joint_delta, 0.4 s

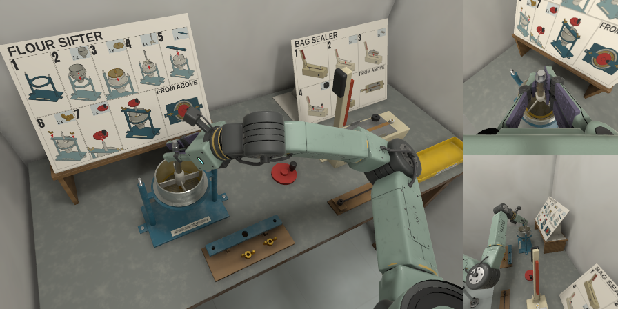R joints 55 88 -60 125 -109 77 43, 756 109 244, 70 35 -62, 45 -89 0, 13. Torso joints 595. Base. Camera 343 288 756, 50 -42 -76, -60 -80 4

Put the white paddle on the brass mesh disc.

R508481476516475490505488 B500500500
